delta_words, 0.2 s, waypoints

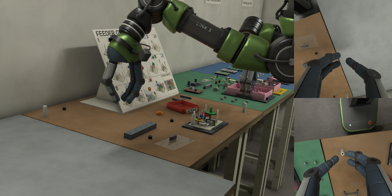R 405 308 1430, 0 100 -4, -54 -3 -84, 19, tips 0 -19 146, 12 17 146, -12 17 146. L -40 242 941, 0 100 0, -81 0 -59, 13, tips 0 16 145, 12 -14 147, -12 -14 146. Base. Camera 391, 2 25 97, 100 -9 0

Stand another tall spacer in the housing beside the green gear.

R left 2 down 5 away 2 tipaway 0 close 1t500500499i500500500m500500500 L right 0 close 1t500500500i500499500m500500500 B500500500
